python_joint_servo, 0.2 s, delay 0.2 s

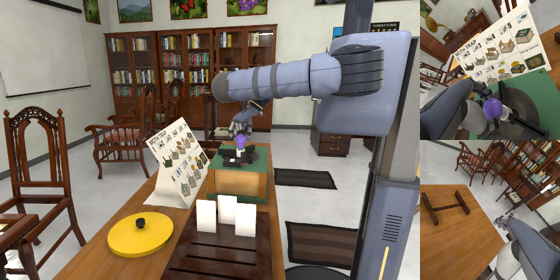R joints 114 87 -124 132 -132 86 -78, 420 -414 241, 4 3 -100, 63 -78 0, 96, tips 14 -27 114, 21 121 115, 4 122 115, -12 122 112, -28 115 94. L joints 83 -7 -99 100 56 -110 134, 412 -97 197, 0 0 -100, -88 -48 0, 36, tips 15 -21 124, 24 -72 125, 7 -72 125, -10 -42 56, -22 -41 51. Torso joints 740. Base. Camera 167 881 501, 35 -89 -30, -93 -36 -2
right.servo_j([1.996, 1.512, -2.158, 2.312, -2.311, 1.499, -1.361])
right.gripper.move(0.096)
right.move_thumb(0.014, -0.027, 0.114)
right.move_index(0.021, 0.121, 0.115)
right.move_middle(0.004, 0.122, 0.115)
right.move_ring(-0.012, 0.122, 0.112)
right.move_little(-0.028, 0.115, 0.094)
left.servo_j([1.447, -0.126, -1.726, 1.748, 0.973, -1.925, 2.331])
left.gripper.move(0.036)
left.move_thumb(0.015, -0.021, 0.124)
left.move_index(0.024, -0.072, 0.125)
left.move_middle(0.007, -0.072, 0.125)
left.move_ring(-0.010, -0.042, 0.056)
left.move_little(-0.022, -0.041, 0.051)
torso.move(0.740)
base.move(0.000, 0.000, 0.000)

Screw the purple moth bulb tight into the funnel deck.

right.servo_j([1.996, 1.512, -2.157, 2.313, -2.310, 1.500, -1.361])
right.move_thumb(0.016, -0.028, 0.114)
right.move_middle(0.004, 0.122, 0.116)
right.move_little(-0.028, 0.118, 0.091)
left.servo_j([1.473, 0.132, -1.760, 2.009, 0.746, -1.452, 1.648])
left.gripper.move(0.021)
left.move_thumb(0.016, -0.034, 0.122)
left.move_index(0.023, -0.065, 0.124)
left.move_middle(0.006, -0.065, 0.123)
left.move_ring(-0.010, -0.042, 0.057)
left.move_little(-0.021, -0.041, 0.051)
